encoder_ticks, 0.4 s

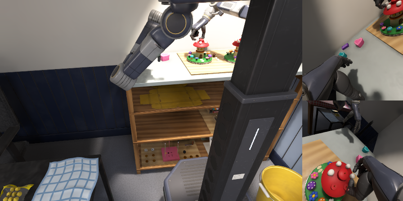R joints 14 82 -68 38 104 -89 -77, 602 -64 992, 0 0 -100, -17 99 0, 11, tips 17 28 106, 17 65 108, 6 44 68, -10 42 59, -22 40 55. L joints 71 46 -73 130 36 -97 32, 407 234 975, 0 0 -100, -100 0 0, 96, tips 15 12 123, 21 -106 124, 4 -106 125, -13 -107 122, -28 -104 102. Torso joints 586. Base. Camera -532 367 1303, 83 -8 -55, -11 -99 -3
2204,2983,1273,2480,3228,1040,1174,11,17,28,106,17,65,108,6,44,68,-10,42,59,-22,40,55,2860,2567,1215,3532,2457,939,2413,96,15,12,123,21,-106,124,4,-106,125,-13,-107,122,-28,-104,102,586,0,0,2048

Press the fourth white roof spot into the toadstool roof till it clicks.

2203,2990,1277,2480,3229,1034,1179,6,18,33,106,18,61,108,6,43,74,-10,40,66,-21,39,60,2860,2567,1215,3532,2457,939,2413,96,15,12,123,21,-106,124,4,-106,125,-13,-107,122,-28,-104,102,586,0,0,2048
